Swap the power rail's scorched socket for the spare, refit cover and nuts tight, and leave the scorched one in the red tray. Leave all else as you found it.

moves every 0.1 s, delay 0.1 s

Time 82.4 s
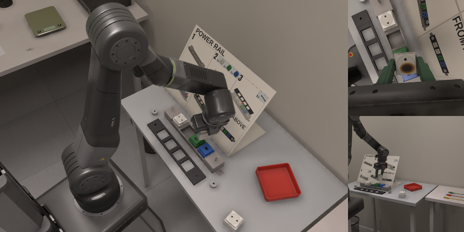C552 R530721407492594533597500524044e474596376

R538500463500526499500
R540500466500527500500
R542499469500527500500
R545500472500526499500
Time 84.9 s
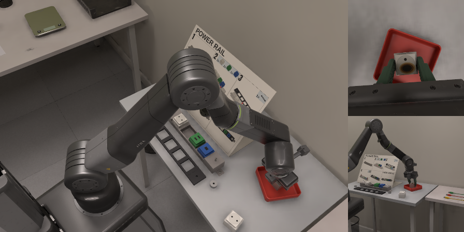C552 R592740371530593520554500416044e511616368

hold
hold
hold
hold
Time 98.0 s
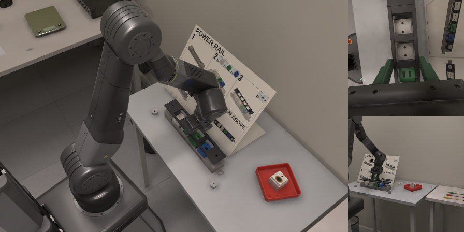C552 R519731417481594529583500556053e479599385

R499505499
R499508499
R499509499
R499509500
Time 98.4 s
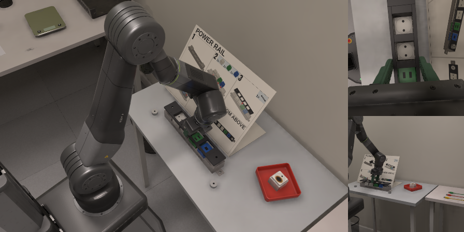C552 R519734417481594529583500556053e481600386

R499509500
R499508500
hold
hold
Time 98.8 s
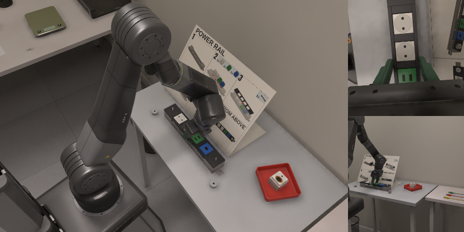C552 R519738417480594529583500556053e484602388

R500501500500500500513
hold
hold
hold
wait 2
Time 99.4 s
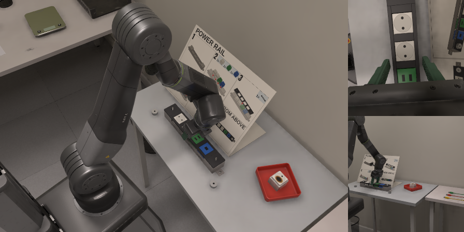C552 R519738417480594529583500556066e484603388

R499497499
R499489499
R499480498500499499497
R503472490500490496500
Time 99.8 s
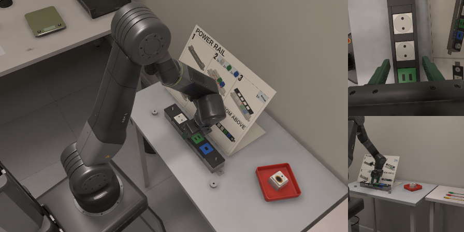C552 R519736417480594529583500556066e483602387

R506470479500479492500
R511480467500468488500
R513493459500460485491
R515499456499456485500
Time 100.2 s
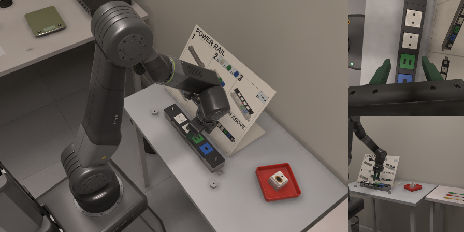C552 R522726408484596524563491577063e475597380

R516500455497455486495
R515501455496454488500
R515501455495454489495
R516504456494454490500
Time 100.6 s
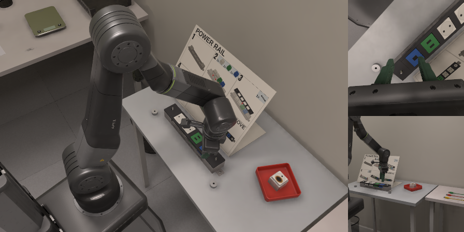C552 R529726389491599513499487599049e475596375

R515511458494456491500
R511524467495465494500
R507533478495477496500
R503531489497488498500
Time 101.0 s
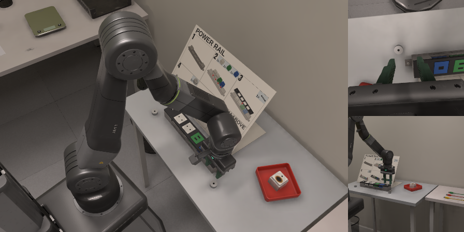C552 R535731372499600503440497580044e481598372

R500522496499496499497
R499511499
hold
hold
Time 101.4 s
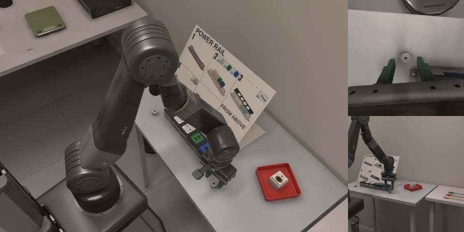C552 R536741369500600500432500573041e489602373

hold
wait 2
R500507500
R500515500
R500517500
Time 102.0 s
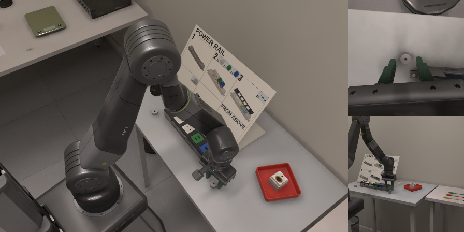C552 R536743369500600500432500573041e490603374

R499513500500500500460
R499507500
hold
hold
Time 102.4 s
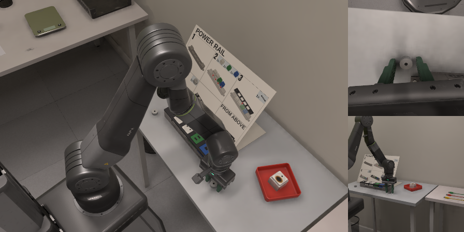C552 R536748369500600500432500573040e496606375

hold
hold
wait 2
R499498500500499500500
R499494500500492500500
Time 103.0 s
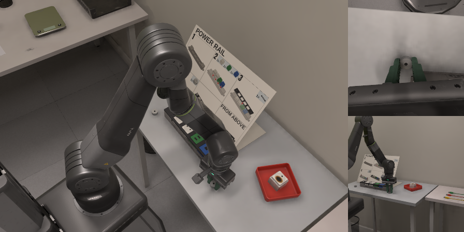C552 R536748369500600500432500573022e496606375

R499489500500482500500
R499483500500471500500
R499478500500462500500
R499475500500456499500
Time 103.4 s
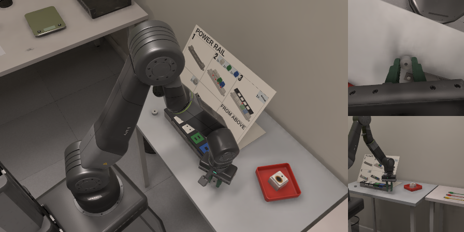C552 R536742369500600500412500547022e492603374

R499474501500454499500
R499476503500453500500
R500480506500453500500
R501484511500453500500
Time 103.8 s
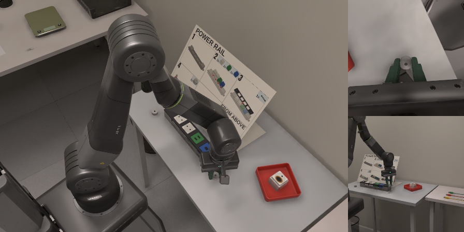C552 R536732370500600500402500480022e483598372

R501487514499453500500
R502491518500453500500
R503495522500453500500
R503498524500453500500
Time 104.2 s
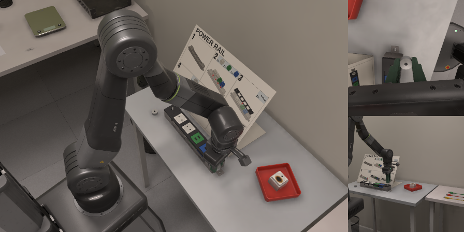C552 R537727377500600500438500421022e479597373

R502500525500453500500
R502504521501456500500
R501509515501460500500
R500511508501470500500
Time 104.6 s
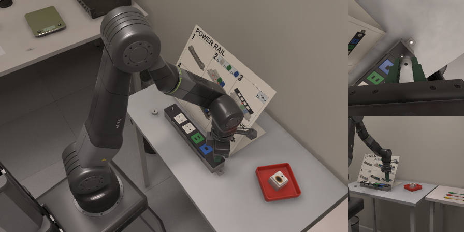C552 R539728386500600500501500400022e480598378

R500509503500480500500
R499505500500490499500
R499501500
hold
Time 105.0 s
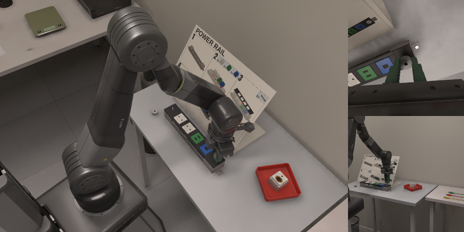C552 R539732388500600500527500404022e483600380

hold
R499500500
R499502499
R499504499
R499506500
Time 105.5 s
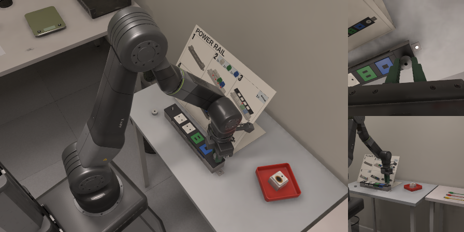C552 R539732388500600500526500404022e483600380

R499507500
R499507500500501500500
R499504500500508500500
R500501500500517500500
